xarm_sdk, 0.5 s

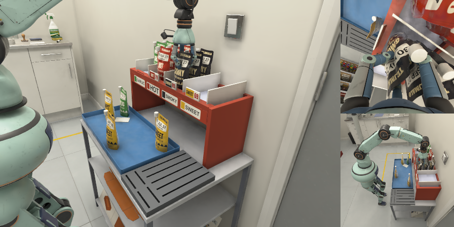R 625 -65 355, 0 0 -100, 100 -1 0, 17, tips 0 -16 146, 13 8 146, -16 9 146. Base. Camera 57 -773 571, 52 73 -44, 82 -58 2
arm.set_servo_cartesian([624.6, -65.5, 355.3, 180.0, -0.1, 89.7])
arm.set_gripper_position(103)
arm.move_thumb(0.0, -16.0, 146.3)
arm.move_index(13.4, 8.0, 145.5)
arm.move_middle(-16.2, 8.8, 145.7)
base.move(0.0, 0.0, 0.0)

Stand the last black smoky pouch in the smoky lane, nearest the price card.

arm.set_servo_cartesian([624.4, -65.3, 354.5, 179.9, 0.0, 89.7])
arm.set_gripper_position(263)
arm.move_thumb(0.0, -32.3, 146.4)
arm.move_index(27.8, 16.1, 146.3)
arm.move_middle(-28.2, 16.5, 146.7)
base.move(0.1, 0.1, 0.0)
